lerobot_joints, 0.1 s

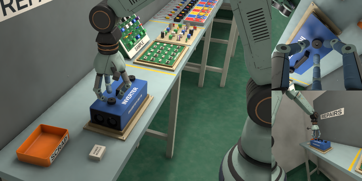R joints -6 6 109 -2 54 -3, 408 43 115, -1 -1 -100, 98 18 -1, 37, tips 0 -27 147, 23 13 146, -23 13 146. Torso joints 148. Base. Camera 48 700 613, 33 -77 -54, -92 -39 0
{"j1.pos": -6.3, "j2.pos": 5.9, "j3.pos": 109.0, "j4.pos": -1.9, "j5.pos": 54.1, "j6.pos": -2.8, "grip.pos": 26, "thumb_x.pos": 0.0, "thumb_y.pos": -27.0, "thumb_z.pos": 146.7, "index_x.pos": 22.8, "index_y.pos": 12.9, "index_z.pos": 146.3, "middle_x.pos": -22.7, "middle_y.pos": 12.9, "middle_z.pos": 146.3, "t1.pos": 147.7, "forward.pos": 0.0, "left.pos": 0.0, "turn_left.pos": 0.0}

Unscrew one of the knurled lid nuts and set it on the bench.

{"j1.pos": -6.3, "j2.pos": 7.0, "j3.pos": 110.5, "j4.pos": -1.9, "j5.pos": 51.3, "j6.pos": -2.7, "grip.pos": 26, "thumb_x.pos": 0.0, "thumb_y.pos": -27.1, "thumb_z.pos": 146.7, "index_x.pos": 23.2, "index_y.pos": 13.1, "index_z.pos": 146.4, "middle_x.pos": -23.1, "middle_y.pos": 13.1, "middle_z.pos": 146.4, "t1.pos": 147.7, "forward.pos": -0.1, "left.pos": 0.1, "turn_left.pos": 0.0}
